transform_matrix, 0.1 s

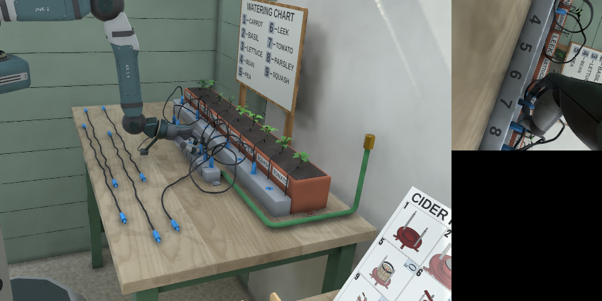R 446 -490 872, 4 -91 -42, 99 -1 11, 1, tips 16 35 106, 19 57 107, 6 44 66. Base. Camera -661 -1162 1427, 81 43 -39, 49 -87 6
matrix: 0.102 0.994 0.036 0.446 0.422 -0.010 -0.906 -0.490 -0.901 0.108 -0.421 0.872; gripper: 0.001; thumb: 0.016 0.035 0.106; index: 0.019 0.057 0.107; middle: 0.006 0.044 0.066
base: 0.000 0.000 0.000

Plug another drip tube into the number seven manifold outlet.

matrix: 0.099 0.995 0.034 0.446 0.419 -0.011 -0.908 -0.487 -0.902 0.104 -0.418 0.875; gripper: 0.009; thumb: 0.018 0.029 0.107; index: 0.017 0.065 0.108; middle: 0.006 0.044 0.072
